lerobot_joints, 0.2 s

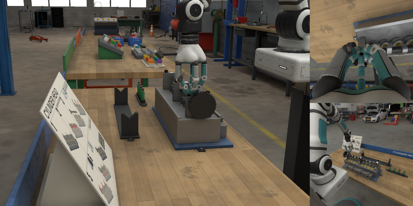R joints -19 23 113 7 44 170, 514 181 193, -2 8 -100, -91 -42 -1, 9, tips 0 -12 147, 11 -4 146, 8 10 146, -8 11 147, -12 -3 147. Torso joints 733. Base. Camera 825 1316 466, -16 -95 -26, -99 17 1
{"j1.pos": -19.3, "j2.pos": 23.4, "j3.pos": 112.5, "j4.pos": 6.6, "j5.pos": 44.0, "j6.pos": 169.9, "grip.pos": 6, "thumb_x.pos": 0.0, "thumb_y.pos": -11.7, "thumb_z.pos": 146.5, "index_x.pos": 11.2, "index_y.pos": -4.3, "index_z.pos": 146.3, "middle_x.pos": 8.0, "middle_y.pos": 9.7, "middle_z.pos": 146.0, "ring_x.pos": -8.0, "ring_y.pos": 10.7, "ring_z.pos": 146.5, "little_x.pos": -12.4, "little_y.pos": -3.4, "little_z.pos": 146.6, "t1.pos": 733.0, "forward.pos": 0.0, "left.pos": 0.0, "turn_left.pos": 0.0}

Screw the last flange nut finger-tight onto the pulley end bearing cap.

{"j1.pos": -19.4, "j2.pos": 23.3, "j3.pos": 112.5, "j4.pos": 6.5, "j5.pos": 44.1, "j6.pos": 170.6, "grip.pos": 0, "thumb_x.pos": 0.0, "thumb_y.pos": -7.7, "thumb_z.pos": 144.5, "index_x.pos": 7.2, "index_y.pos": -3.3, "index_z.pos": 144.3, "middle_x.pos": 5.0, "middle_y.pos": 7.7, "middle_z.pos": 144.0, "ring_x.pos": -6.0, "ring_y.pos": 5.7, "ring_z.pos": 143.5, "little_x.pos": -6.4, "little_y.pos": -2.4, "little_z.pos": 143.6, "t1.pos": 733.1, "forward.pos": -0.1, "left.pos": 0.1, "turn_left.pos": 0.0}
